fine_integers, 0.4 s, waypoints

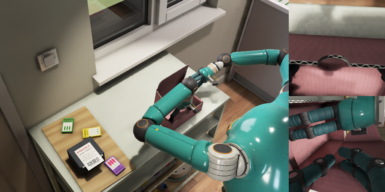R 488 -67 118, 15 91 -39, 7 39 92, 5, tips 0 -11 145, 12 10 147, -12 13 148. L 445 11 18, 10 -1 -100, 1 100 -1, 122, tips 0 70 145, 12 -70 146, -12 -68 147. Base. Camera -142 800 1242, 49 -45 -75, -66 -75 2
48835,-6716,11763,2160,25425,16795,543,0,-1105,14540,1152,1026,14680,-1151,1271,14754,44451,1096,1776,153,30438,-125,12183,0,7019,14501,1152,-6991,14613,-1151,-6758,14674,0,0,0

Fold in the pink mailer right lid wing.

43338,-10218,11139,1466,26319,16046,470,0,-1095,14509,1151,1042,14677,-1152,1123,14662,44374,1363,259,154,30451,231,10695,0,6317,14700,1151,-5572,15013,-1152,-6727,14658,-3,3,0
